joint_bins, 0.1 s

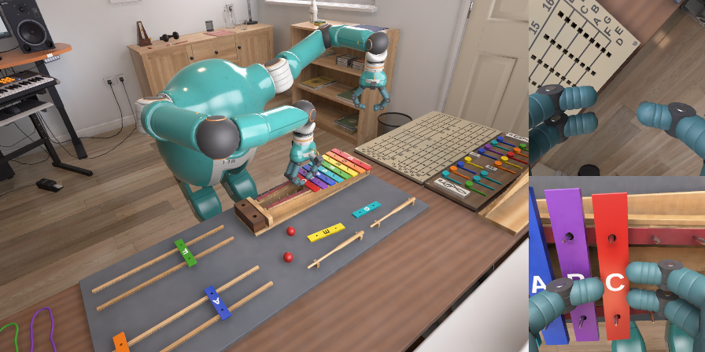R joints 125 30 -85 106 -85 80 17, 384 76 69, 1 1 -100, -9 -100 -1, 16, tips 0 -18 129, 12 15 131, -12 15 131. L joints 125 128 -89 122 -74 93 -127, 339 469 173, 0 0 -100, -84 -53 0, 28, tips 0 23 129, 12 -22 130, -12 -22 130. Torso joints 354. Base. Camera 956 -511 662, -66 49 -57, 64 77 -7

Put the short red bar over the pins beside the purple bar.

128 127 128 128 128 128 127 2 128 126 129 128 129 128 128 129 129 128 128 128 128 128 128 128 57 128 128 128 128 128 128 128 128 128 128 128 128 128
